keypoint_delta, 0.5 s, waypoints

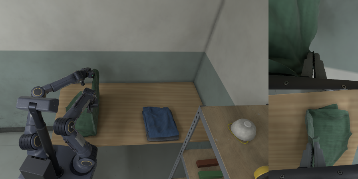R -219 1273 1067, -3 98 21, -99 0 -13, 4. L -253 1255 1489, 43 41 80, -88 0 47, 3. Base. Camera 1603, 6 70 72, 100 -8 0

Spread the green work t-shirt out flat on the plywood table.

R511570507496503490505503491 L518567506500516491492516495 B500500500
